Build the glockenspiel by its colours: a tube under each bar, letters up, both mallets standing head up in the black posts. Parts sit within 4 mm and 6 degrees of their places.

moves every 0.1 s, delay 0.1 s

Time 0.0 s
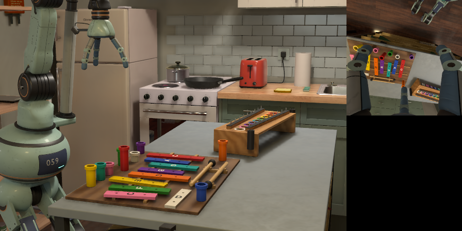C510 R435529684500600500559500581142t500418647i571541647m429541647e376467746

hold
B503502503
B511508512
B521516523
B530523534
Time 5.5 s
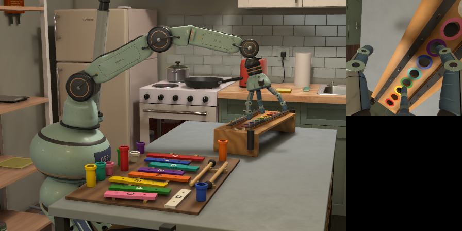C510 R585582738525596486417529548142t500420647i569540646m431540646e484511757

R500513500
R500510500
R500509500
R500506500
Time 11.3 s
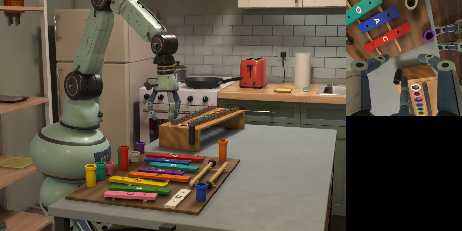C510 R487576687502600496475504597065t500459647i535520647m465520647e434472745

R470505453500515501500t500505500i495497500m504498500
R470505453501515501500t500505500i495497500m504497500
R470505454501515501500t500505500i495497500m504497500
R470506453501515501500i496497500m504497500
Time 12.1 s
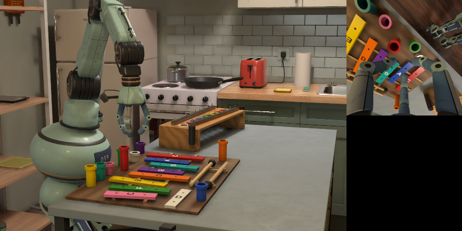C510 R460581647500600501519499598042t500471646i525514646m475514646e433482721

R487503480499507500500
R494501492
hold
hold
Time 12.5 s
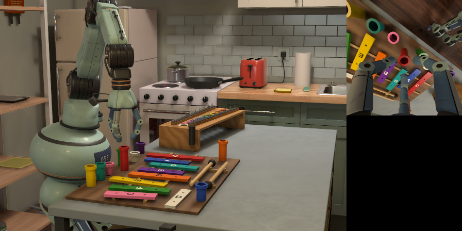C510 R457581642500600500526500597046t500469647i527515647m473515647e432484717

R501500500
hold
hold
R502506500
R503512500500500501500
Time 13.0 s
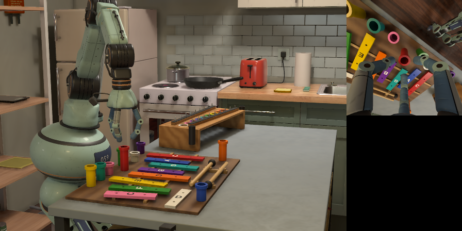C510 R457582642500600500525500597046t500469647i527515647m473515647e432484717

R502515500
R501515501
R500513501
R499511500
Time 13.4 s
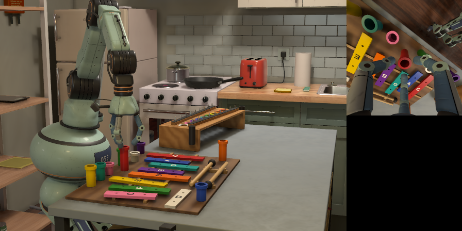C510 R458588642499600500525500597046t500469647i527515647m473515647e434486715

hold
R500502500
hold
Rt500505500i495498500m504498500
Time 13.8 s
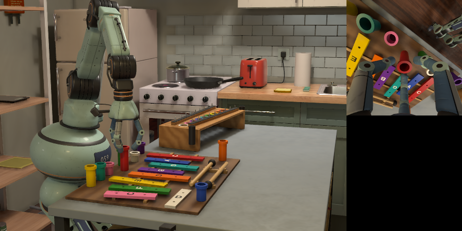C510 R457590642499600500525500597046t500469647i527515647m473515647e434487714

hold
Rt500505500i495497500m504498500
Rt500505500i495497500m504498500
Rt500505500i495497500m504498500
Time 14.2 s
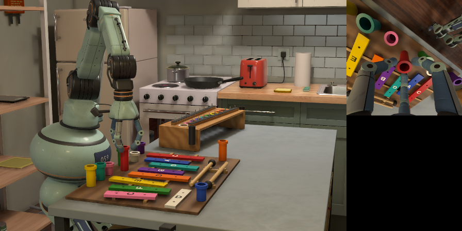C510 R457590642499600500525500597035t500475647i522513647m477513647e434487714

Rm504498500
Rt500502499i496498498m503498499
Rt500505498i493495497m507496497
Rt500508496i489493494m511494494
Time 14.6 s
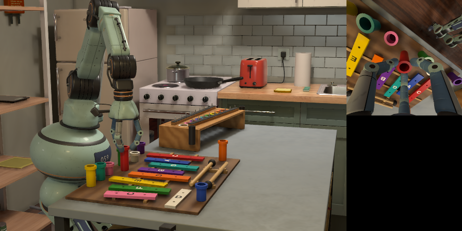C510 R457590642499600500525500597030t500477646i519511647m479512647e434487714

Rm511494495
Ri490494495m510495496
Rt500508497m509495496
hold
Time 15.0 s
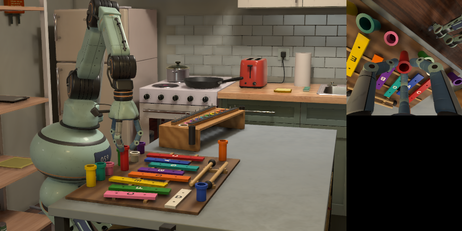C510 R457590642499600500525500597028t500478646i519511646m480511646e434487714

hold
R502490503
R506481510
R514478524
R522480538500499500500
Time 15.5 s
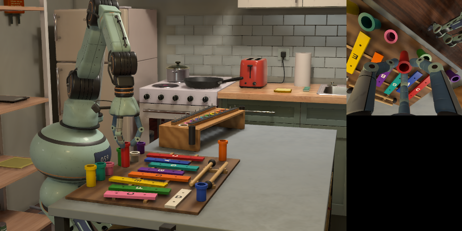C510 R460584647500600500525500597028t500478646i519511646m480511646e434483720

R526482544
R526483546501499500500
R526485545501499500500
R526486545501499500500
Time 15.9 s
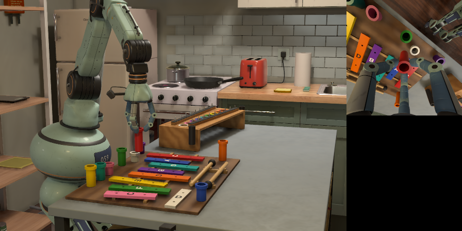C510 R470577664499600500524500597028t500478646i519511646m480511646e434476734

R526487546501499500500
R526487546501499500500
R527487546
R527488547501499499500
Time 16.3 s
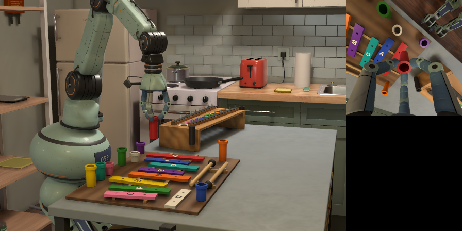C510 R482572684499600500523500597028t500478646i519511646m480511646e433471746

R527488547501498499500
R527489547
R527489546501499500500
R527490546
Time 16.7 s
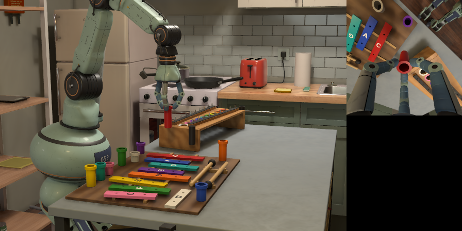C510 R494567704500600500521500598028t500478646i519511646m480511646e432469753

R527490547500499500500
R526490546
R527490547501499499500
R527491547
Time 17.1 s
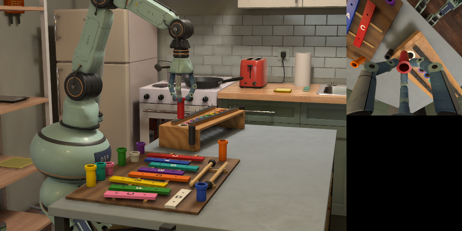C510 R505562724499600499520501598028t500478646i519511646m480511646e432469758

R527492547501499500500
R527493546501498500500
R527493547
R526494547501499500500
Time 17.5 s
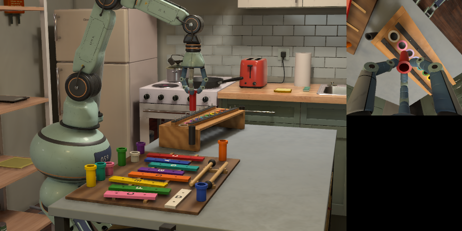C510 R517559745499600500518501598028t500478646i519511646m480511646e438470760

R527494548
R527495548501499500500
R527496547i491493496m508494496
R527497546501499499500
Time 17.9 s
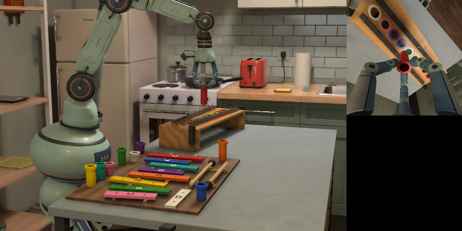C510 R529556765499600500516500599028t500478646i519511646m480511646e447474765

R527499547
R526501547500499500500
R526503547500498500500
R526505547
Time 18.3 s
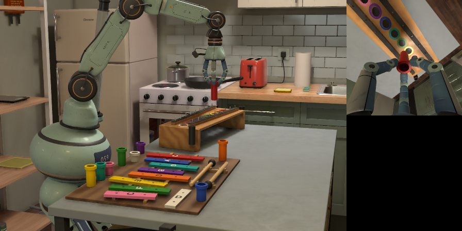C510 R541556786499600499515501599028t500478646i519510646m480511646e459482773

R526511546501499499500
R523517541501499499500
R516521528
R508521515
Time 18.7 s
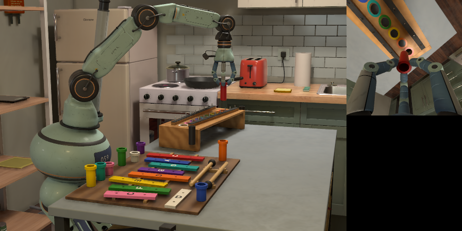C510 R552561804499600500513500599028t500478646i519510646m480511646e470492781

R503513505
hold
hold
hold
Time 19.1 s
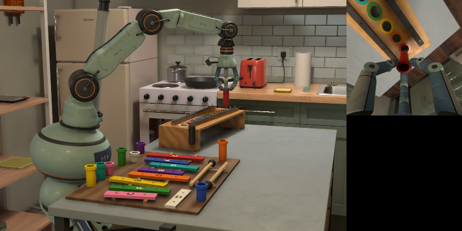C510 R553566807500600500513500599028t500478646i519510646m480511646e471494782

hold
R496502499
R492504499500499500500
R493504499
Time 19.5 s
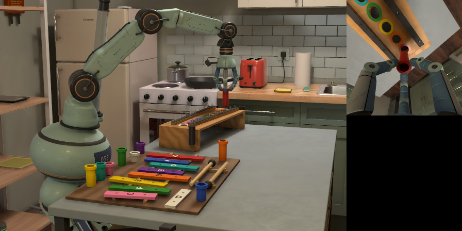C510 R552567806500600500513500599028t500478646i519510646m480511646e470492781

R496505500
R498507500
R499509500
R500510500
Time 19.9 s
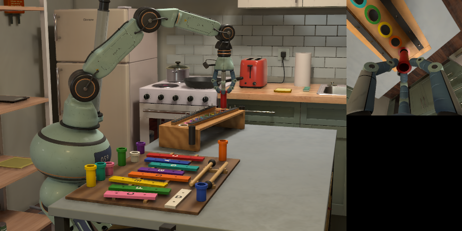C510 R550570806500600500512500599028t500478646i519510646m480511646e469492781

R500510500
R500513500
R500515500
R500517500
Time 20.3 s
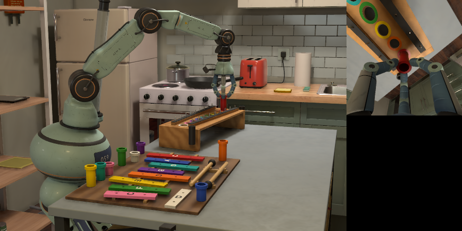C510 R550575806500600500512500599028t500478646i519510646m480511646e470493781

R501519500
R500520500
R500518500
R500515500
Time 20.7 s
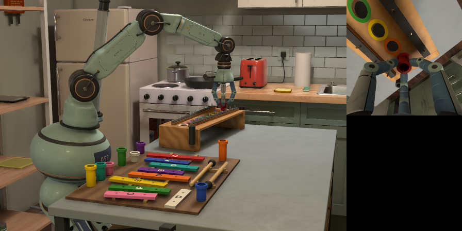C510 R551583806500600500512500599028t500478646i519510646m480511646e472495782

R500513500
R500507500
hold
hold
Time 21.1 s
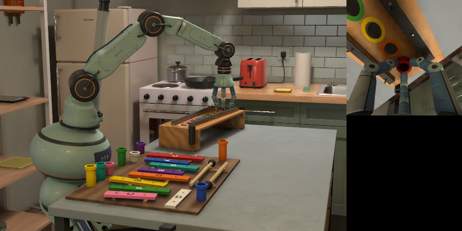C510 R550587806500600500512500599028t500478646i519510646m480511646e473496782

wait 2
Rt500504499i495496498m504498499
R500500500t500499500i499500500m501500500
Rt500498500i502501500m498501500
Rt500497500i503502500m497501500
hold
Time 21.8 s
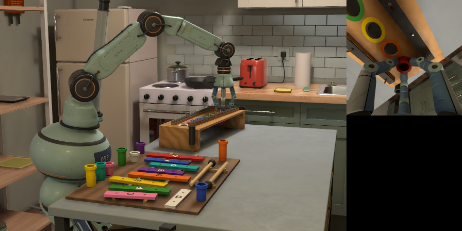C510 R550587806500600500512500599032t500476646i520511647m479511646e473496782

Ri502501500m499501500
Rt500499500i502501500
Rm500501500
R500494500t500495500i504503500m496503500
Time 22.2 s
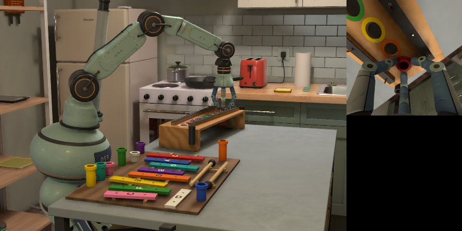C510 R550587806500600500512500599036t500474647i523513647m477512646e473496782

R500484499i504503500
R499477488
R497478468
R496483453
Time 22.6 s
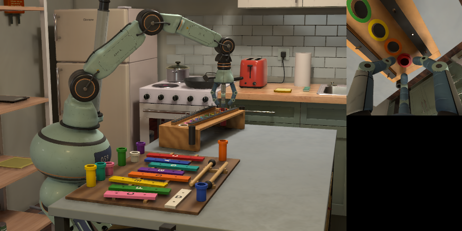C510 R550580803500600500512500599045t500469647i526515647m474515646e470492779

R496489447
R495494445
R495496444
R496498445
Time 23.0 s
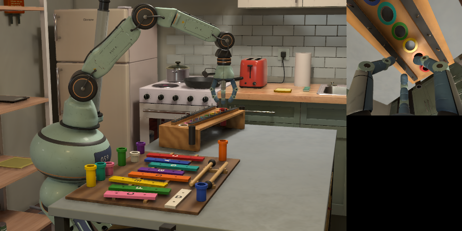C510 R548576779500600501512499599046t500469647i527516647m473515646e466487768

R495499445
R495499445
R495500444
R495501445
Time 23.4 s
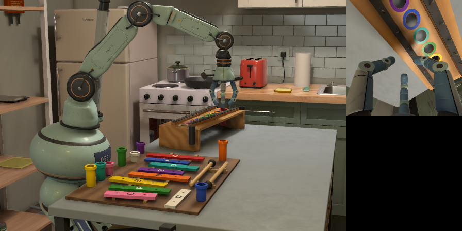C510 R545575755500600501512499599046t500469647i527516647m473515646e464486759

R495502445
R495502444
R495503444
R495503445
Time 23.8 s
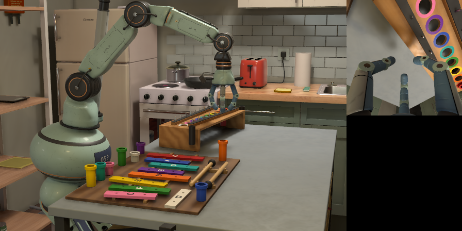C510 R543576731500600501512499599046t500469647i527516647m473515646e464488750

R495504444
R496504445
R495504445
R495505445
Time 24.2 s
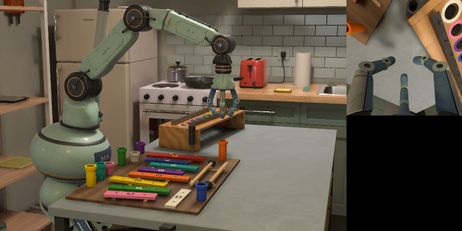C510 R541577707500600501512499599046t500469647i527516647m473515646e465493740

R495506445
R495507445
R495508447
R495510453
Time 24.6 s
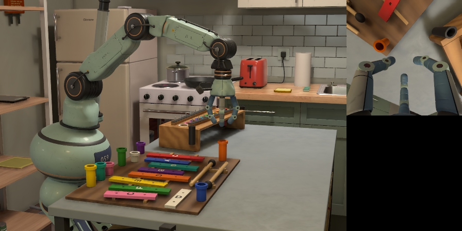C510 R538580683500600501512499599046t500469647i527516647m473515646e468502728

R496511465
R498508480
R500503492
hold
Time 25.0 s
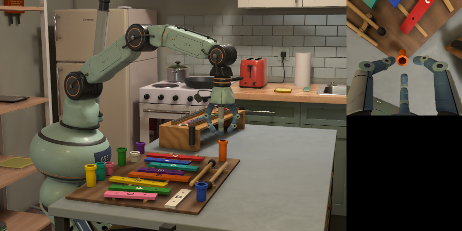C510 R537584670500600501512499599046t500469647i527516647m473515646e469509722

hold
R500500500
hold
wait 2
R503506501
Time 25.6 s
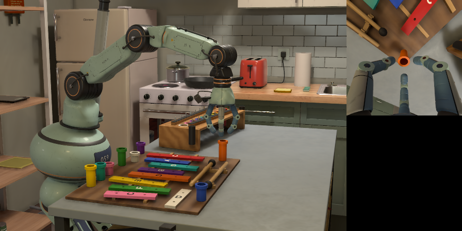C510 R537584670500600500512500599046t500469647i527516647m473515646e469509722

R505512501499501500500
R504515501
R501515501
R500514500
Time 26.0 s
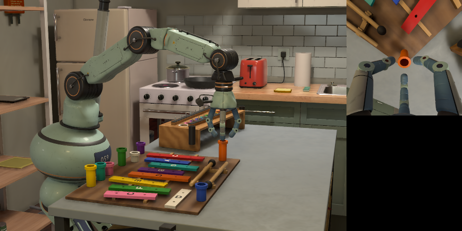C510 R538589670500600499513501599046t500469647i527516647m473515646e470511722

R500511500
R500506500
hold
hold
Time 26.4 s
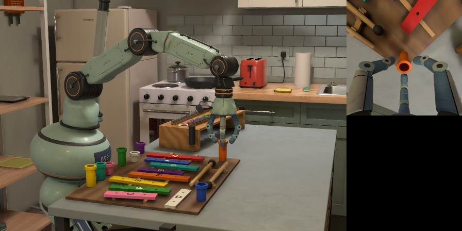C510 R538592670500600499513501599046t500469647i527516647m473515646e471512721

Rt500505500i496497500m504498500
Rm508495500
Rt500505500i496497500
Rt500505500i495498500m504498500
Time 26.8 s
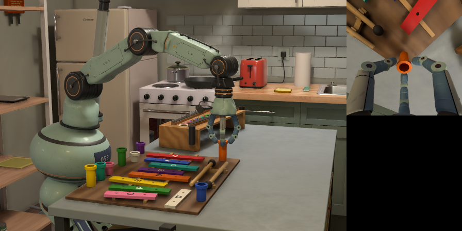C510 R538592670500600499513501599036t500474647i523513647m479512646e471512721

Rt500505500i495498500m503499500
Rt500501500i499500500m501500500
Rt500503499i496497498m505497498
Rt500506497i492495496m510494496
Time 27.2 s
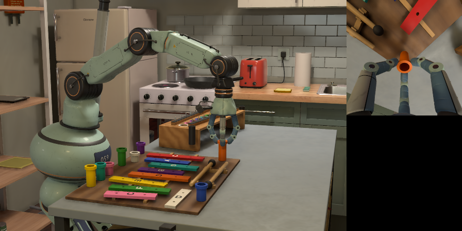C510 R538592670500600499513501599030t500477647i521512646m481511646e471512721

Rt500508496i489493495m511493495
hold
Rt500505498i494496497m506496497
hold
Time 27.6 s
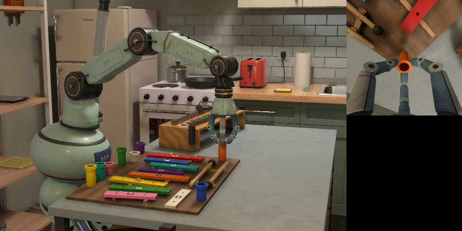C510 R538592670500600499513501599028t500477646i520511646m482510646e471512721

hold
R500490502i494497498
R501479507
R502472522
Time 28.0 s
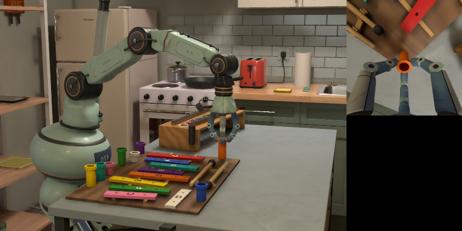C510 R539588672500600499513501599029t500477646i520512646m482510646e470510722

R503473538
R503475547
R503479549
R504482550t500506498i493495497
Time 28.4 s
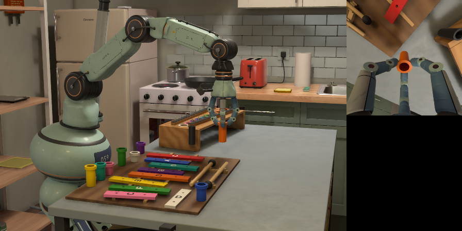C510 R540577690500600499513501599029t500477646i520512646m482510646e467497734

R504484550t500507497i492495496m508495496
R504485551t500508497i491494496m509494496
R503486551
R503487552
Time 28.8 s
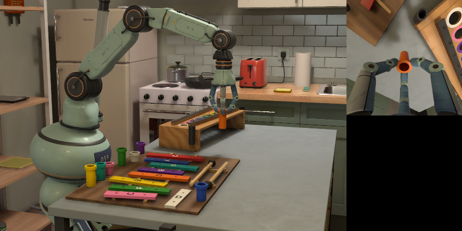C510 R542571712500600499513501599028t500477646i520511646m482510646e464489745

R504488552
R504489552
R504489552
R503490552
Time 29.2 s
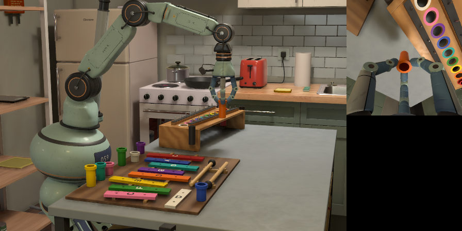C510 R543566735500600499513501599028t500477646i520511646m482510646e461485754

R503491553
R503492552
R504493553
R504494553
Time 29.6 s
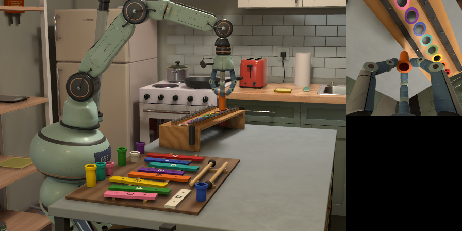C510 R545562758500600499513501599028t500477646i520511646m482510646e461483762

R504496552
R504498552
R503501552
R503506552
